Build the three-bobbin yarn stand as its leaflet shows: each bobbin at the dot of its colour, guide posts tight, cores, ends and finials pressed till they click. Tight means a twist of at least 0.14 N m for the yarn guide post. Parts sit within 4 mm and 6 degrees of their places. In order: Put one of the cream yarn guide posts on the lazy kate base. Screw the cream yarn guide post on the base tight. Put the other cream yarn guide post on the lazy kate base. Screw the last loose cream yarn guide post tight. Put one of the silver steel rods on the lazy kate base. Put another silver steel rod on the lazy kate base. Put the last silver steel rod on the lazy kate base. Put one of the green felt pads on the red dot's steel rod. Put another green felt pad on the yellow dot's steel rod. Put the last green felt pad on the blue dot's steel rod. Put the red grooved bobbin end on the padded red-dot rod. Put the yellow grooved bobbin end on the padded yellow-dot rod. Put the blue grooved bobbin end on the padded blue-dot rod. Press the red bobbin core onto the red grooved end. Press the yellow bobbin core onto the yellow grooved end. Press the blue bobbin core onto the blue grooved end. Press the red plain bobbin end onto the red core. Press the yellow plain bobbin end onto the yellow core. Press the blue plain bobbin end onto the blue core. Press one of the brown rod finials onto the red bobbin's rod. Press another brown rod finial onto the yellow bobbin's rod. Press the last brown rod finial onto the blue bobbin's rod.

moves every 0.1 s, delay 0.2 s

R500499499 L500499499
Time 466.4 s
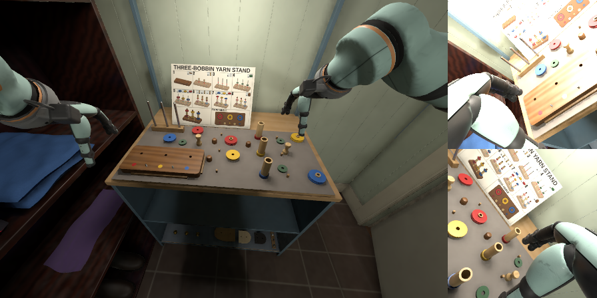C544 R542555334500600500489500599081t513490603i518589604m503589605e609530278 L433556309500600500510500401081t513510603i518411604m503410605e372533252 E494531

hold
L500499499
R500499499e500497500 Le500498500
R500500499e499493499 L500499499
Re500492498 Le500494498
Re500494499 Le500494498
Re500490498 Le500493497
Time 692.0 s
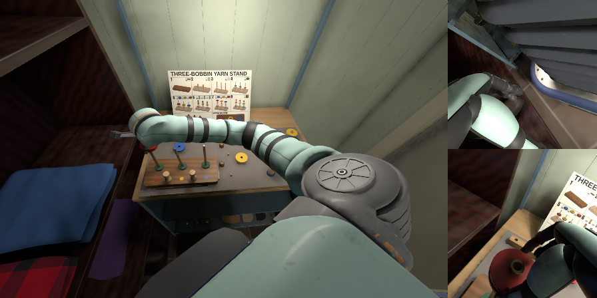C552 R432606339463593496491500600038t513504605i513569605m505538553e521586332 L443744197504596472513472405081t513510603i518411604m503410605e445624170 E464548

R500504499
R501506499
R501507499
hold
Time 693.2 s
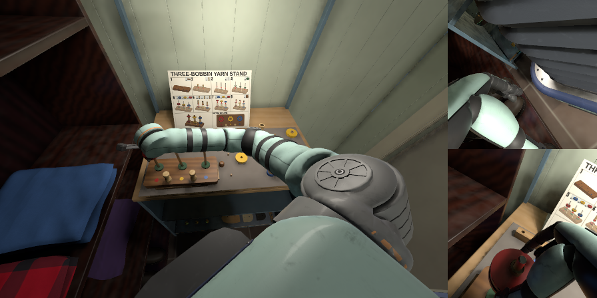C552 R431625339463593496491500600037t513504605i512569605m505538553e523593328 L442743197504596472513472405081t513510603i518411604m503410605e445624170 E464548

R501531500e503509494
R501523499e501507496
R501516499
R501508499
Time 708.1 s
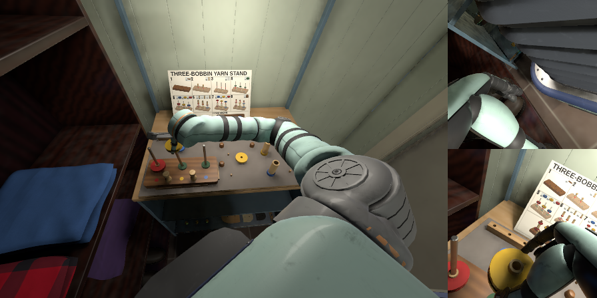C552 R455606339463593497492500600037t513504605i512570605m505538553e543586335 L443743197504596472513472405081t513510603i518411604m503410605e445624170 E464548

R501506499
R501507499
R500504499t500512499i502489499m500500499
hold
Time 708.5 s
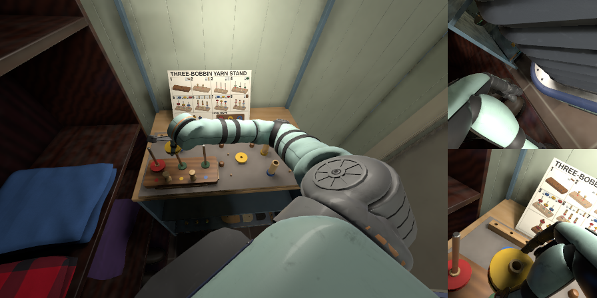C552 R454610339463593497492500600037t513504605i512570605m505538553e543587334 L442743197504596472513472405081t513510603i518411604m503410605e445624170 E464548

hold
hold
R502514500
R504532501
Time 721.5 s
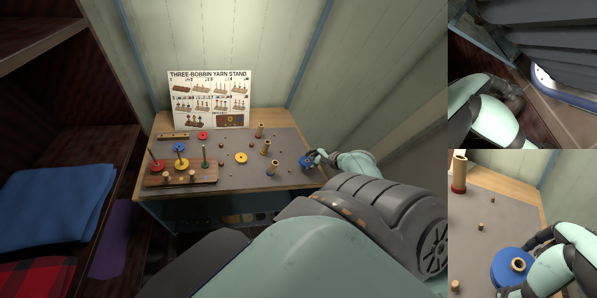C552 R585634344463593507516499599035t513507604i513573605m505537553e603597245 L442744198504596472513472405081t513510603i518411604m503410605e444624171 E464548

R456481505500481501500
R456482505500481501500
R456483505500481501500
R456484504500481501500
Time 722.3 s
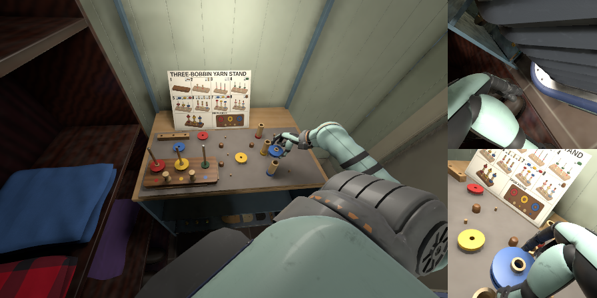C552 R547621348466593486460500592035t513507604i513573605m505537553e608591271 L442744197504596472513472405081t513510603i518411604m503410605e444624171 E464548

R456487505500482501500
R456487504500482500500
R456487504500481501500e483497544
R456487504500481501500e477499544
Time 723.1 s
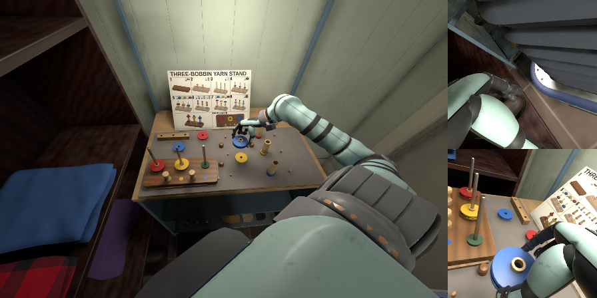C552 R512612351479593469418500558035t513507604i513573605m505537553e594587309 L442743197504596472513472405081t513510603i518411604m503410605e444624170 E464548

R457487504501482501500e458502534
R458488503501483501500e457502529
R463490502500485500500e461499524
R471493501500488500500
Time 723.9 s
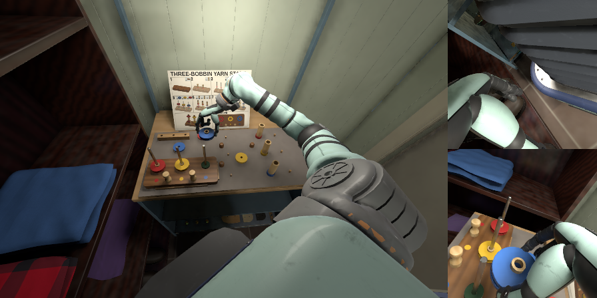C552 R483605353493593463402500517035t513507604i513573605m505537553e567586329 L442743197504596472513472405081t513510603i518411604m503410605e445624170 E464548

Rt502511499
hold
R500499498
R501499498
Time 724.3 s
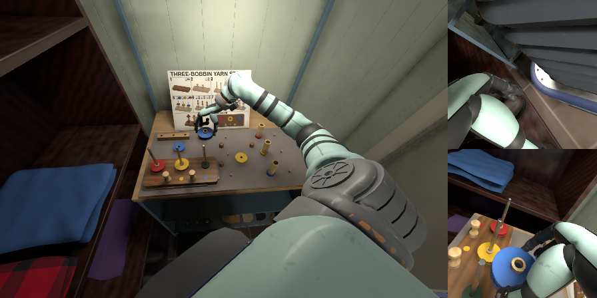C552 R482605353493593463402499518035t513507604i513573605m505537553e567586329 L442743197504596472513472405081t513510603i518411604m503410605e445624170 E464548

hold
hold
hold
R499498488
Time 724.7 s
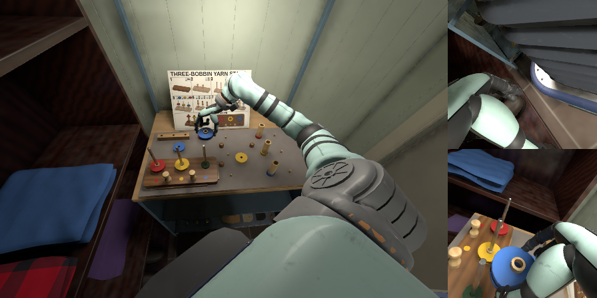C552 R483605353493593463402499518035t514507604i513573605m505537553e567586329 L442743197504596472513472405081t513510603i518411604m503410605e445624170 E464548

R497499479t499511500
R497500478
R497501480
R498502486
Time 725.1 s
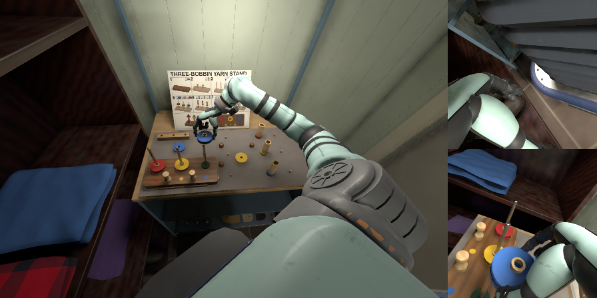C552 R482605346493593464402499518035t513507605i513573605m505537553e570587328 L442743197504596472513472405081t513510603i518411604m503410605e445624170 E464548

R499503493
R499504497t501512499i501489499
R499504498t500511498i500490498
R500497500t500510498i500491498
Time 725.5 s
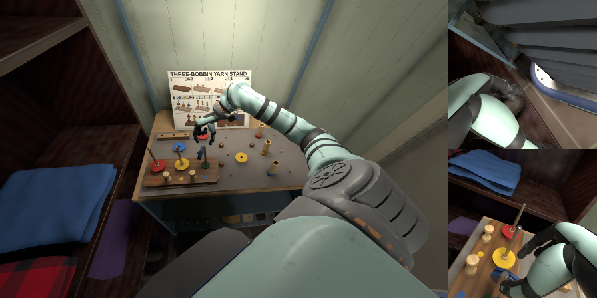C552 R481608343493593463402499518016t513520604i514560605m505537553e570588327 L442743197504596472513472405081t513510603i518411604m503410605e445624170 E464548

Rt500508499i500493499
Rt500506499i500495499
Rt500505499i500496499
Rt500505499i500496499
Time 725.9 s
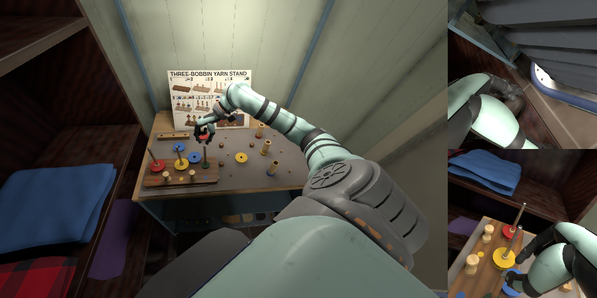C552 R481607343493593463402499518002t513529602i514551603m505537553e570588327 L442743197504596472513472405081t513510603i518411604m503410605e445624170 E464548

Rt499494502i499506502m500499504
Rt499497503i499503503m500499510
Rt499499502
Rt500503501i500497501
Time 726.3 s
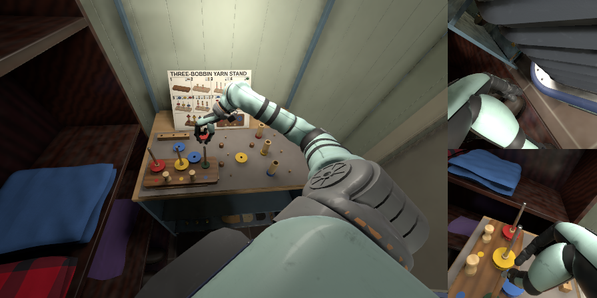C552 R481607343493593463402499518005t512527604i513554605m506536559e570588327 L442743197504596472513472405081t513510603i518411604m503410605e445624170 E464548

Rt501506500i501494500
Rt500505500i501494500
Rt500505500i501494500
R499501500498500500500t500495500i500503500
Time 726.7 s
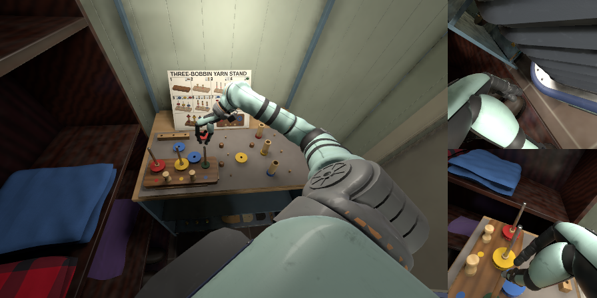C552 R481607343493593463402499518000t513532605i513549606m506536563e570588327 L442743197504596472513472405081t513510603i518411604m503410605e445624170 E464548

R494509506493500501500t500488500i499510500
R490517512488500501500t500482500i499516500
R489520514486500502500t500481500i499518500
R488521514486500503500t500481499i500518499
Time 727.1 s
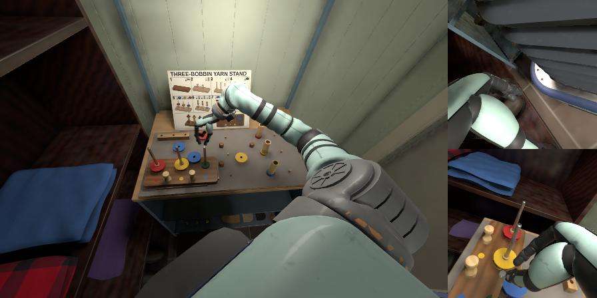C552 R478612346492587451402500517014t513521605i513559606m506536563e566590327 L442743197504596472513472405081t513510603i518411604m503410605e445624170 E464548

R488521513486500503500t500481499i500518499
R489521512486501502500t500483500i500517500
R489520512486501502500i500511500
R489519512487500502500t500494500
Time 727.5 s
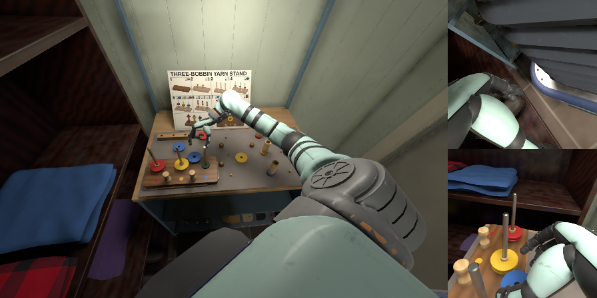C552 R474621351488575435402500517045t513501605i513579606m506536563e555594328 L442743197504596472513472405081t513510603i518411604m503410605e445624170 E464548

R490517510490500502500
R493512507492500501500
R497505503
R499500499500501500500
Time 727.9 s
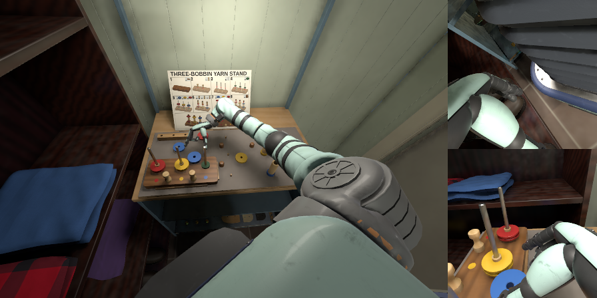C552 R469629356487561421401500517052t513495605i513582606m506536563e542594330 L442743197504596472513472405081t513510603i518411604m503410605e445624170 E464548

hold
hold
R500507492
R499516486
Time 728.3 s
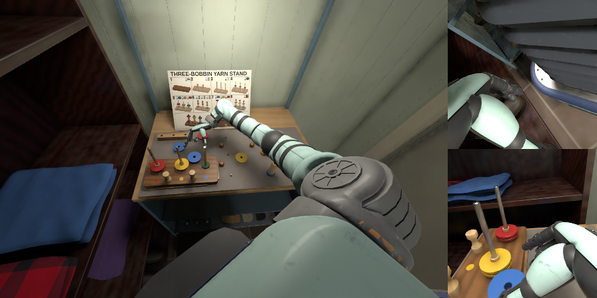C552 R469629355486561422402500518052t513495605i513582606m506536563e541594330 L442743197504596472513472405081t513510603i518411604m503410605e445624170 E464548

R499520488
R499520492
R500516496
R500511498
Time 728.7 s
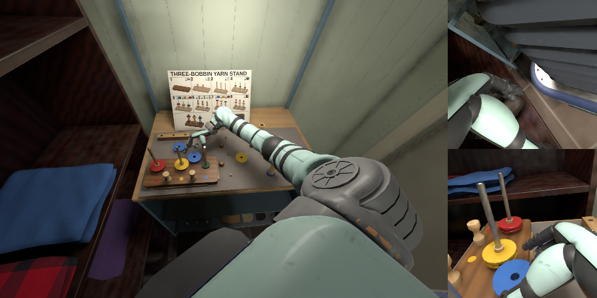C552 R469638351486561422402500518052t513495605i513582606m506536563e541599326 L442743197504596472513472405081t513510603i518411604m503410605e445624170 E464548

R500505499
R501501499
hold
hold
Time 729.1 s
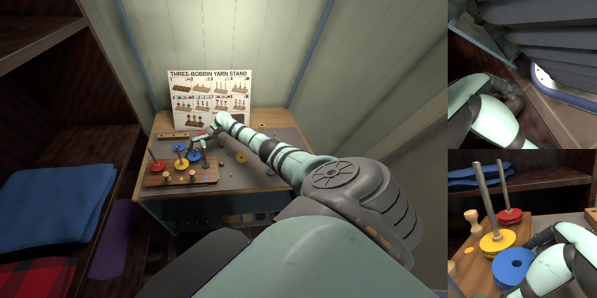C552 R469641351486561422402500518052t513495605i513582606m506536563e540600326 L442743197504596472513472405081t513510603i518411604m503410605e445624170 E464548

Rt500502500i500501499
Rt500505500i500499499
Ri500499499
Rt500504500i500501499
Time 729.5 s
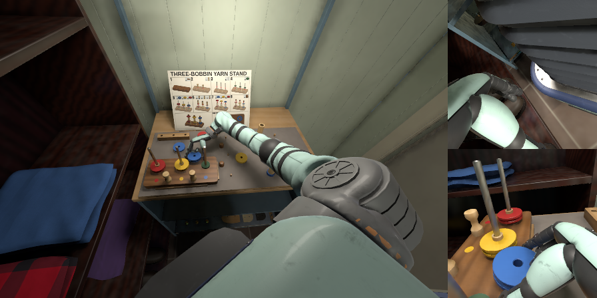C552 R469642351486561422402500518049t513497605i513580607m506536563e540600326 L442743197504596472513472405081t513510603i518411604m503410605e445624170 E464548

Rt500504500i500502499
Rt500504500i500503499
R500498499t500504500i500508498
Rt500504500
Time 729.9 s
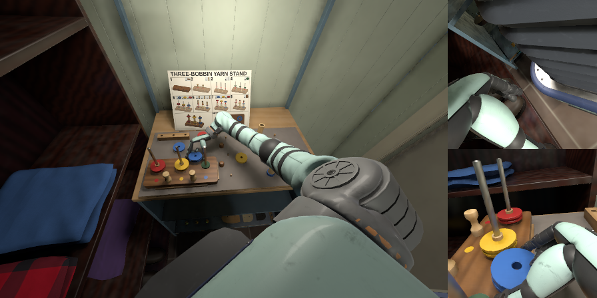C552 R469641351486561422402500518042t513503605i513577607m506536563e540600326 L442743197504596472513472405081t513510603i518411604m503410605e445624170 E464548

hold
Rt500503500
Rt500503500
Rt500503500
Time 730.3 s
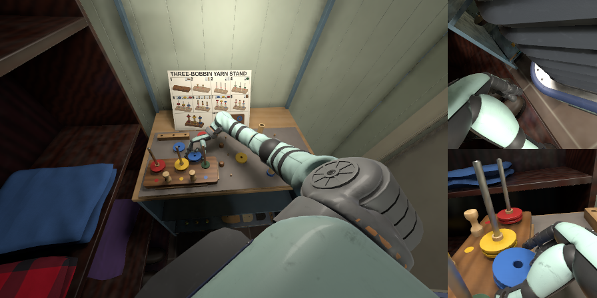C552 R469641351486561422402500518042t513505605i513583606m506536563e540600326 L442743197504596472513472405081t513510603i518411604m503410605e445624170 E464548

hold
Rt500502500
Rt500502500
hold
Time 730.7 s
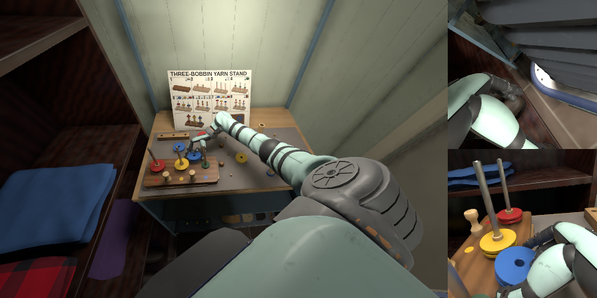C552 R469641351486561422402500518039t513508605i513584606m506536563e540600326 L442743197504596472513472405081t513510603i518411604m503410605e445624170 E464548

Rt500499500i500499500
Rt500505500i500494502m500500498
Rt500510499i500489502m500500497
Rt500512499i500489502
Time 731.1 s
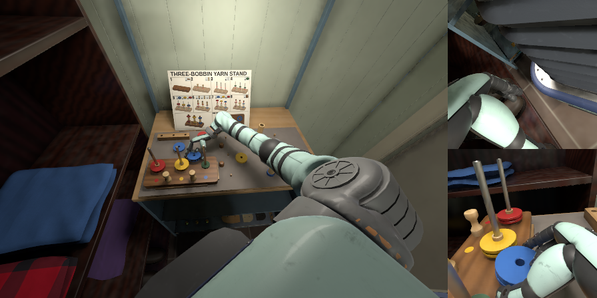C552 R469641351486561422402500518038t513508605i513581606m506536562e540600326 L442743197504596472513472405081t513510603i518411604m503410605e445624170 E464548

R500496499t500512499m500500497
R500487499i500490501m500500497
R501475499
R501463499500499501500m500500497
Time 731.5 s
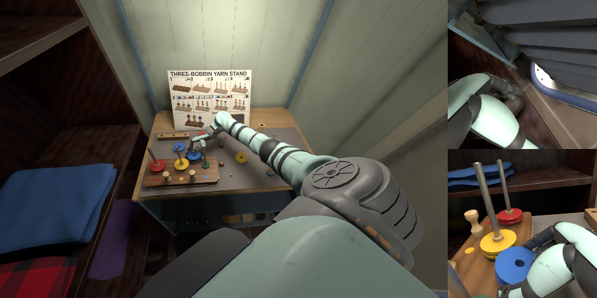C552 R469638351486561422402500518035t512510605i513578607m506537558e541599326 L442743197504596472513472405081t513510603i518411604m503410605e445624170 E464548

R500454499
R500449499500500500500
R502450500501501500500t502512499m500500498
R508463503506503499500
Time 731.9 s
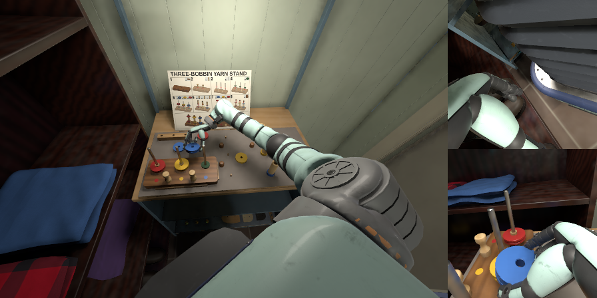C552 R469621351486562423402500517034t512511605i513578607m506537556e547594329 L442743197504596472513472405081t513510603i518411604m503410605e445624170 E464548

R514479505511504498500
R518494507514506497500m500501498
R519504507516506497500
R519509507516506496500
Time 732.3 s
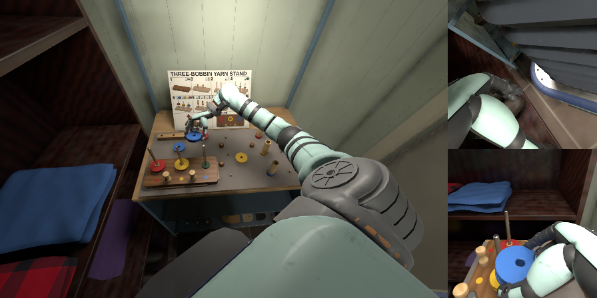C552 R474611354484573434403500524034t513511605i513578607m506537554e557590330 L442743197504596472513472405081t513510603i518411604m503410605e445624170 E464548

R518510507516506495500
R517509507516506495500
R518509507516506494500e519504489
R518509507515507494500e517504489
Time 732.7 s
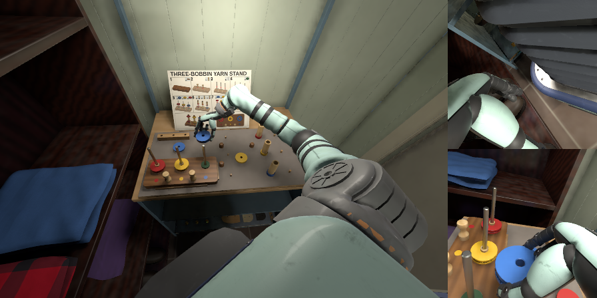C552 R482617358484588456406500533035t513511605i512578607m506538553e567591326 L442743197504596472513472405081t513510603i518411604m503410605e445624170 E464548

R517510507515507494500
R517510507516506493500
R517510507515506492500
R517510507515506492500
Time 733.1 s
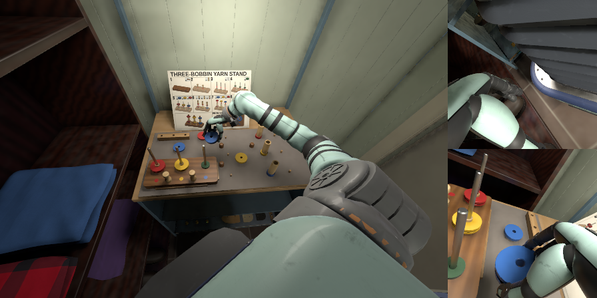C552 R491623363491598483410500544034t513511605i512578607m506538553e575592322 L442744197504596472513472405081t513510603i518411604m503410605e445624170 E464548

R517510506515506492500t500511498
R517510507515506492500
R516510507514507492500
R516511507514507491500
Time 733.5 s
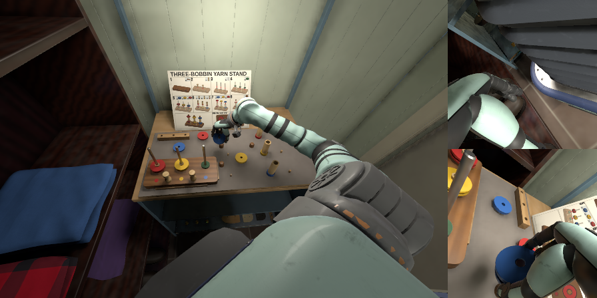C552 R498628367502600503414500551034t513511605i512578607m506538553e580593317 L442744197504596472513472405081t513510603i518411604m503410605e445624170 E464548

R516511507514506490500
R516511507514506490500
R516511507514507490500
R516511508514507489500
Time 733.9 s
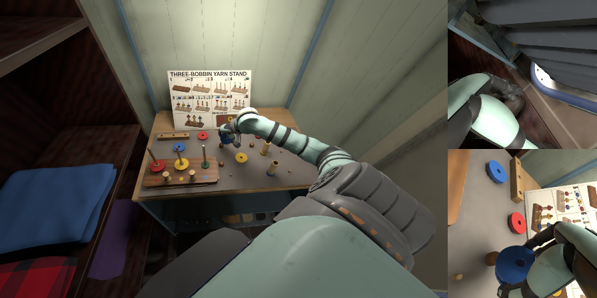C552 R506633371517596523420500560034t513511604i512578607m506538553e582596313 L442744197504596472513472405081t513510603i518411604m503410605e445624170 E464548

R516512508513506488500
R516513508512506489500
R515514507511506490500
R510513504508504492500
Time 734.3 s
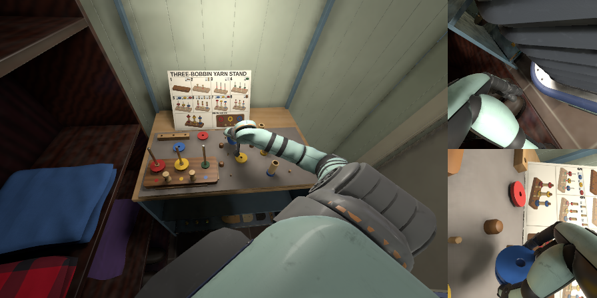C552 R514639375535586538426500567034t513511604i512578607m506538553e581601309 L442744197504596472513472405081t513510603i518411604m503410605e445624170 E464548

R504511501504502495500
R501506500502501498500
hold
hold
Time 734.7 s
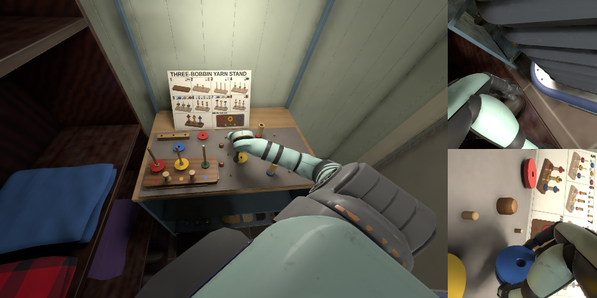C552 R517643377543579543429500570034t513511604i512578607m506538553e580604307 L442744197504596472513472405081t513510603i518411604m503410605e445624170 E464548

hold
R500498499504497497500
R501499499508494493500
R501500498511493491500
R500501498512492490500
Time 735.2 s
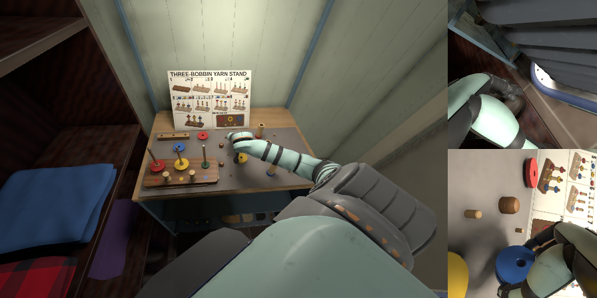C552 R518643377544576548427500568034t513511604i512578607m506538553e581603307 L442744197504596472513472405081t513510603i518411604m503410605e445624170 E464548

R500501498511493491500
R500501498509494493500
R500502499506496496500
R500502500503498498500
